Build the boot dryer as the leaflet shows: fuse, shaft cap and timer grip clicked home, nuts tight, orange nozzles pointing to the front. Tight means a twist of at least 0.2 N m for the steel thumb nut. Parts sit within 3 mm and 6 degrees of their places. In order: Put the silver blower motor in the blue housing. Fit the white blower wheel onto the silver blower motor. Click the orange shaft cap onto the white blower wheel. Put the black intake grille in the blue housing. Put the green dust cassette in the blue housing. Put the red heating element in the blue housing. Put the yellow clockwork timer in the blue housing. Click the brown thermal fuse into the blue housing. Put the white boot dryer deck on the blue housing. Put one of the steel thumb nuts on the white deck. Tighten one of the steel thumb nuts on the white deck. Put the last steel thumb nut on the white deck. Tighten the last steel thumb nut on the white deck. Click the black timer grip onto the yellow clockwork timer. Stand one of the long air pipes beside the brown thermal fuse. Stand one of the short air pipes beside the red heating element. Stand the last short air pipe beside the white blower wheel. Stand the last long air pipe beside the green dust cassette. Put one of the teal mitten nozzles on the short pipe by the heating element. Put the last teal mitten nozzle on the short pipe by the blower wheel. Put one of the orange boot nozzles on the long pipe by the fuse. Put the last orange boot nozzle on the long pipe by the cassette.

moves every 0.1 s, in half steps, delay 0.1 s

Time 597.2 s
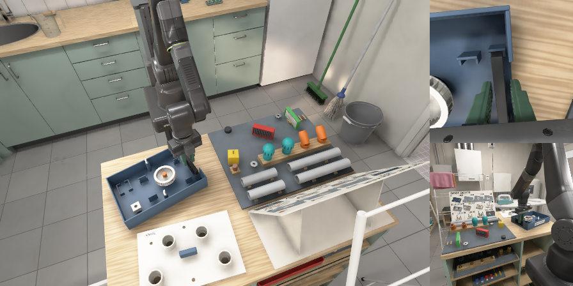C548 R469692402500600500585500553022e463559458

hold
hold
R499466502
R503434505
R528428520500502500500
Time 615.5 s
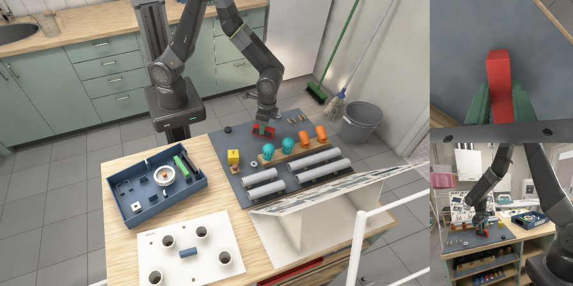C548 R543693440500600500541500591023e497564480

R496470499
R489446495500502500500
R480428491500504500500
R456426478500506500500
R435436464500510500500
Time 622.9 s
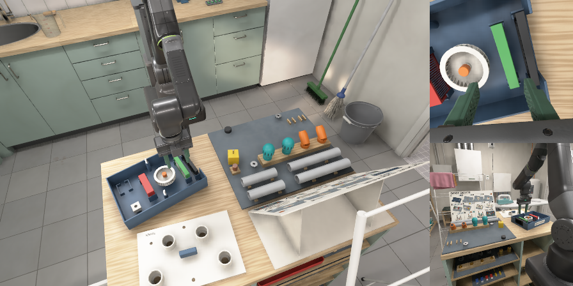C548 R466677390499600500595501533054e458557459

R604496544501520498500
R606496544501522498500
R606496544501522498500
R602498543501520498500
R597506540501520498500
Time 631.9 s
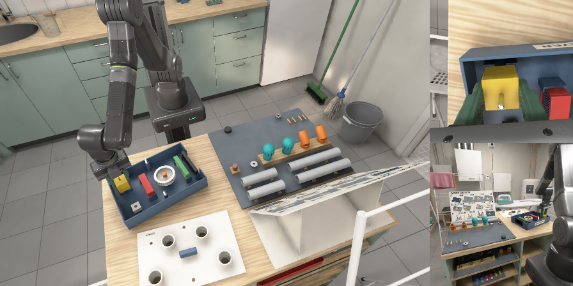C548 R412690379500600500584500554039e436567442

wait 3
R501498502
R503498503
hold
hold
R501508502
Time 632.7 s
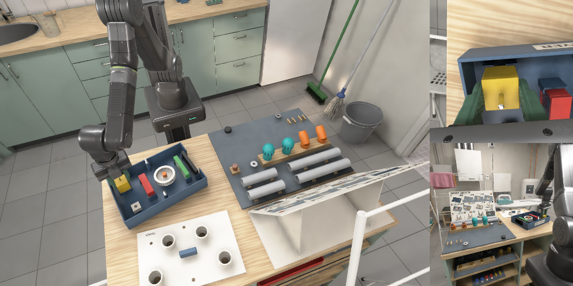C548 R412690379500600500584500554039e436567442

R501516504
R501512504
hold
hold
R501500502500500500510
R501498502500500500508
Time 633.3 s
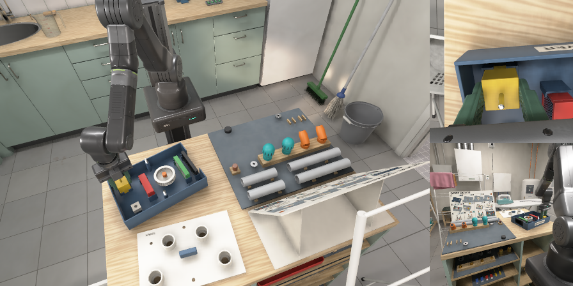C548 R412693379500600500584500554039e436568440

hold
hold
hold
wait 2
R501464502
R505430503
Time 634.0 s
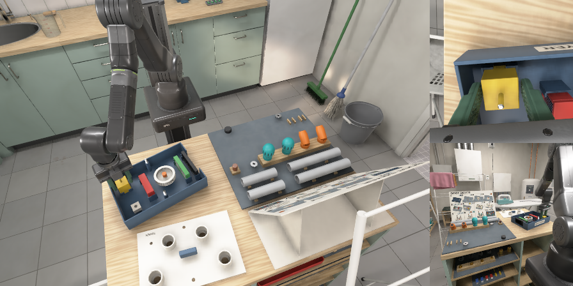C548 R412693379500600500584500554047e436568440

R523412508
R547418510500502500487
R578448512
R601482518
R611502518500502500500
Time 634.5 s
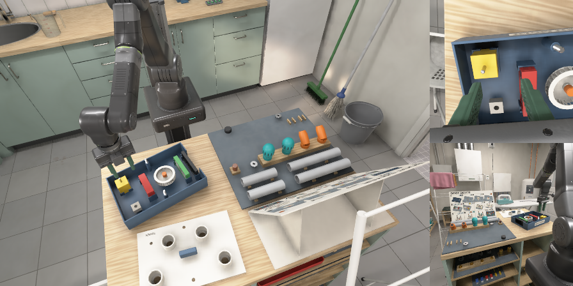C548 R422675381500600500585500553047e441560452

R610508520
R610510520501502498500
R611510518
R611510518501502498500
R610510520
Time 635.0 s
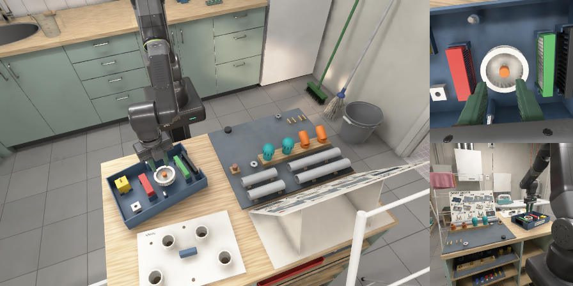C548 R451677386500600500586500552034e453558457

R610510520498502499500
R610508520498502499500
R608508520501502498500
R609510518501502498500
R609510518501502498500
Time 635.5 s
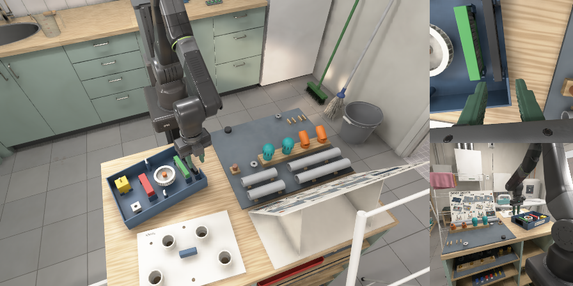C548 R481679391499600500587501550034e466559459

R608510520501502498500
R601518518
R587526514
R558532509
R527532507501502498500
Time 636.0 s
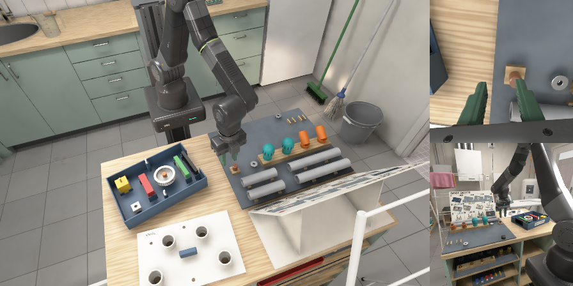C548 R509684395499600500587500549034e480564458

R507520504
hold
hold
hold
hold
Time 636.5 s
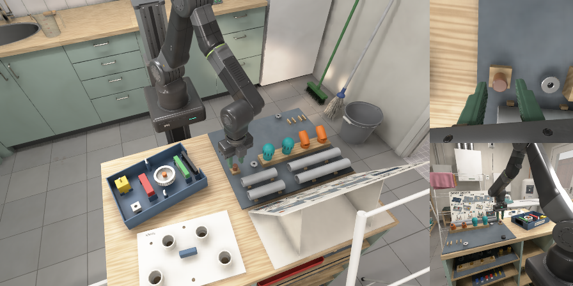C548 R513689396500600500588500548034e483566456

hold
hold
R498500499
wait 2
R498498501
hold
R498500501
R498504501
R498508499
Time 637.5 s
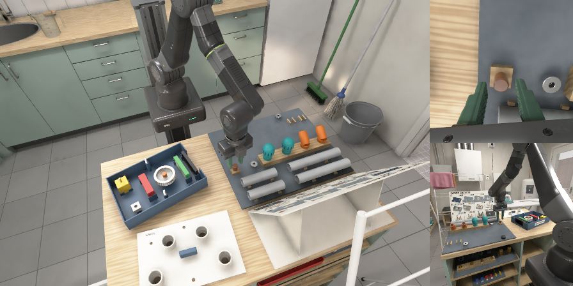C548 R512689395500600500588500548034e483566456

R500510500
R500508500
R499508502
R498508501
R498508501
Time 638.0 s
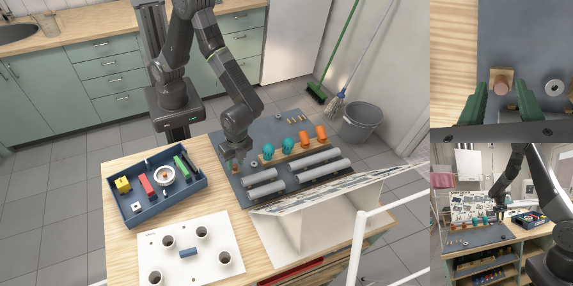C548 R512692395500600500588500548034e484568455

R498508501
R499508502
R499508502
R498510501
R498508501
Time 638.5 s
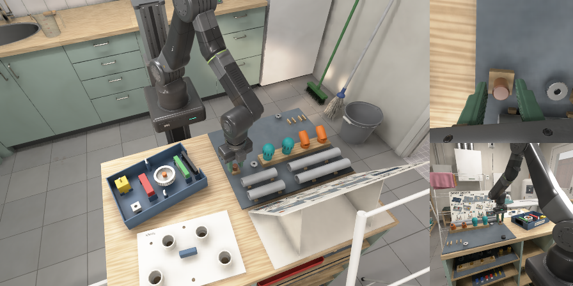C548 R513694395500600500588500548034e485569454

hold
hold
R499498502498500499473
hold
R498498501
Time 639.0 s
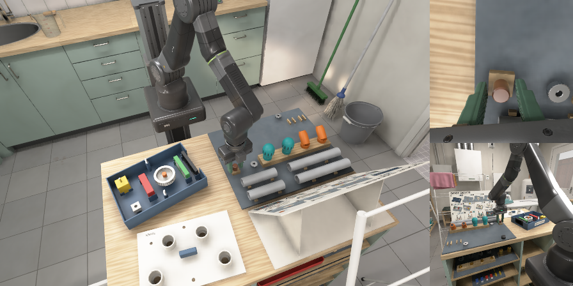C548 R513695395500600500588500548034e486569453

hold
hold
hold
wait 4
R499470502
R496442501
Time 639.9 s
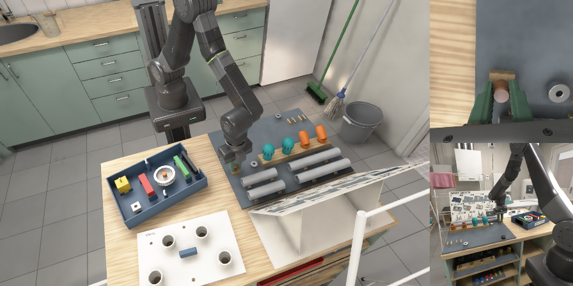C548 R512695395500600500588500548019e486569453

R479428494
R456430485
R431442472502498501500
R409456462
R398472457499498502500
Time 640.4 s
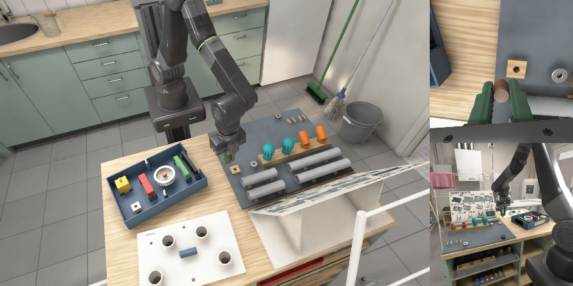C548 R504679392501600500587500549019e476562459

R393482458
R393488458499498502500
R393492458500498500500
R393492458500498500500
R393492460499498502500
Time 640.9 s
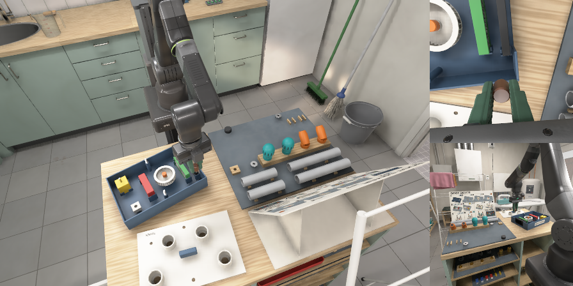C548 R476674380501600500586499550019e464561454

R393492458
R395492458499498502500
R395494458
R395498458498498499500
R401504460498498499500
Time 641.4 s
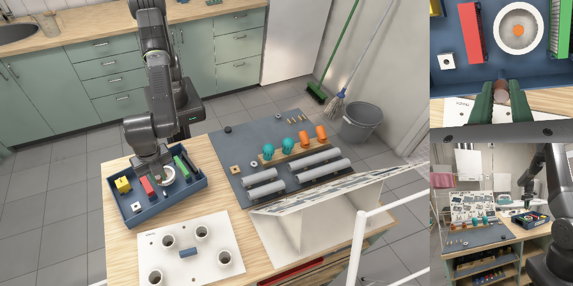C548 R448673368500600501586500552019e452564446

R410510464499498502500
R436518475499498502500
R462524486
R485516496
hold
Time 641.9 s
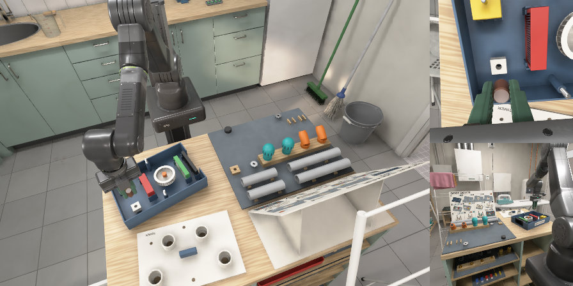C548 R427677359500600500585500553019e443570437

hold
hold
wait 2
R503498503
hold
R503498503
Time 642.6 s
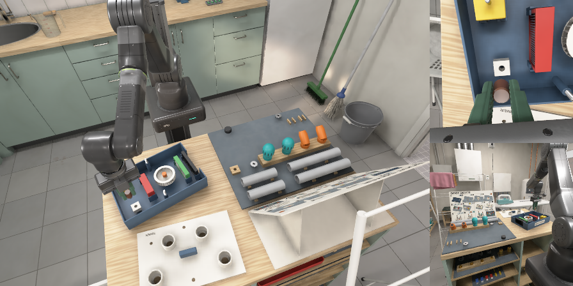C548 R427677359500600500585500553019e443570437

hold
hold
hold
R501524502
R499548502
R499554502
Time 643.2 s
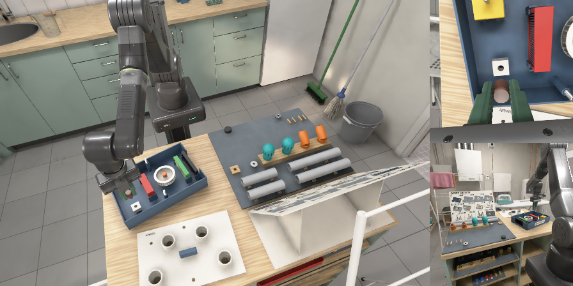C548 R427679359500600500585500553019e443571436

R499544502
R501532504
R501520504
R501512502
R501512502
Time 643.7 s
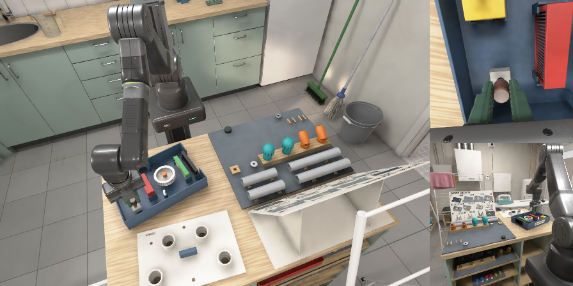C548 R427690360500600500585500553019e443575431

hold
R501504504
hold
hold
R501508504
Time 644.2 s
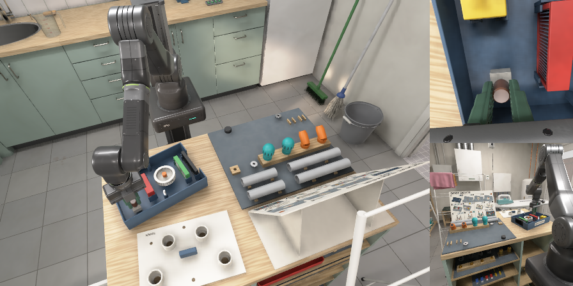C548 R427692359500600499585500553019e443575431

R501514504
R501518504
R501518504
R501518504
hold
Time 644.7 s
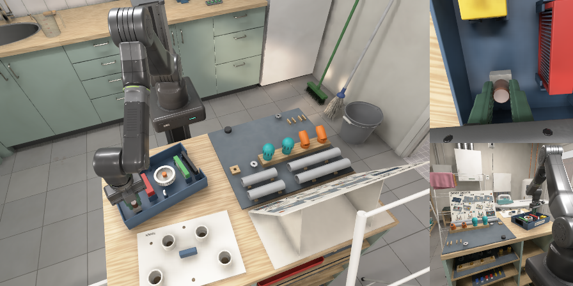C548 R427694359500600499585500553019e443576430

hold
R501504504502500501512
R501500504
R501498504
hold
hold
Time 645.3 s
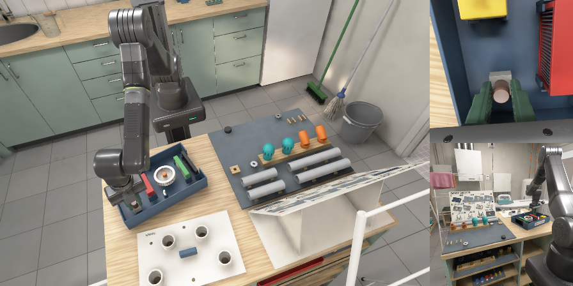C548 R427694359500600500585500553031e443577430

hold
hold
R501470502
R504442499500498500500
R518436488498486499500
R533450476500474500497
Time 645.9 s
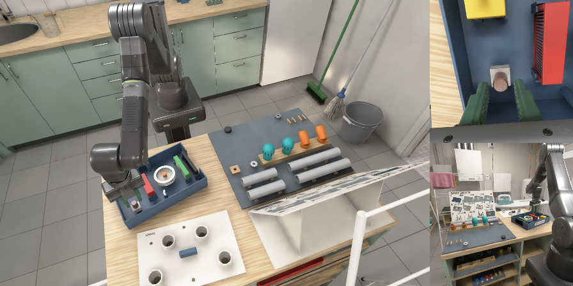C548 R428686359500600500584500555031e444574432

R544470464500466500500
R549490461500464500500
R549500461500462500500
R549502463500462500500
R547504463498464499500
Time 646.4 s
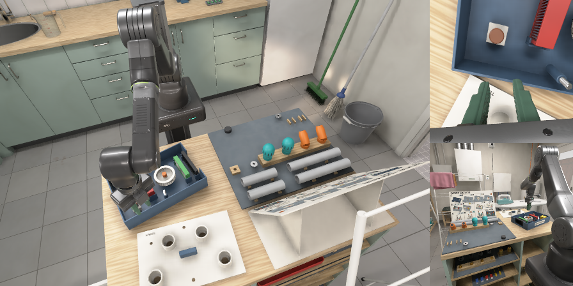C548 R440682349500600500562500579028e449577430

R549504463498464499500
R549502461500462500500
R549502463500462500500
R547504463498464499500
R547504463498464499500
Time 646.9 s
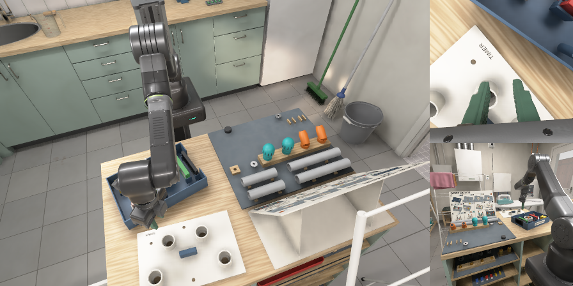C548 R453683338500600500531500595028e455584423

R547504461500462500500
R549504461500462500500
R549504463500464500500
R546506465498464499500
R544512464498464499500
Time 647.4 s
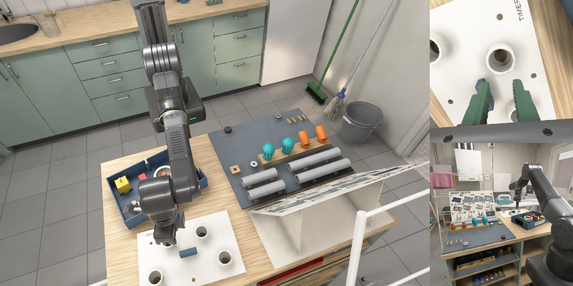C548 R465684327500600500497500600028e462595416

R540520467500468500500
R528528478500478500500
R517530490498488499500
R507518498
hold
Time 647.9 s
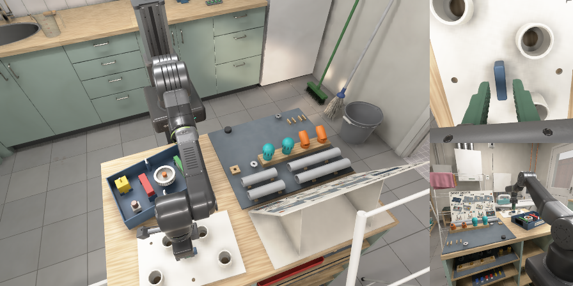C548 R473691321500600500476500597028e467607411

R499498502500500500500
R499498502
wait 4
R498498501
hold
hold
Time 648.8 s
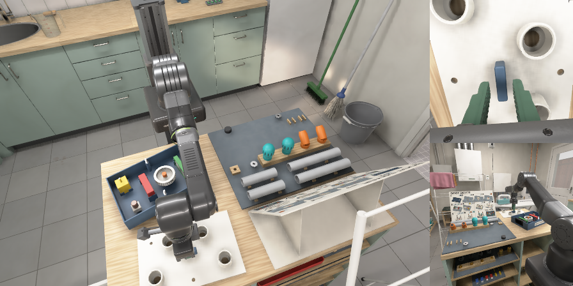C548 R473691321500600500475500597028e467607410

hold
hold
R501504502
R503508503
R503510503
R503508503
